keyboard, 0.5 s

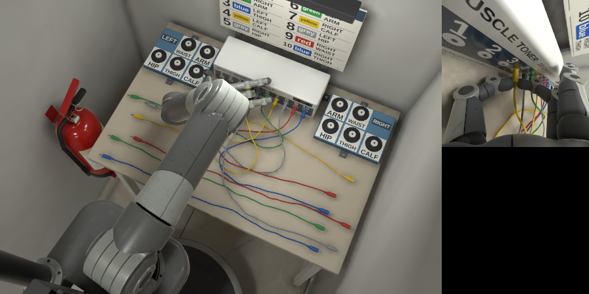R 47 1430 738, 79 47 40, 59 -76 -28, 4, tips 0 -15 156, 30 101 174, 0 12 159, -30 99 174. Base. Camera 1470, -3 93 36, 100 3 0

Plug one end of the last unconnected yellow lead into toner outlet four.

> a5 f1 s9 x2 thumb 0 -16 9 index 0 -4 4 middle 0 26 16 ring 0 2 0
